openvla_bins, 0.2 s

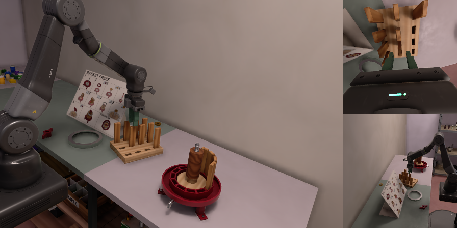R -177 35 1152, -11 92 38, 58 37 -73, 34. Base. Camera 643, 11 -92 -38

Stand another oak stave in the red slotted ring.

128 138 132 128 128 128 79 128 128 128
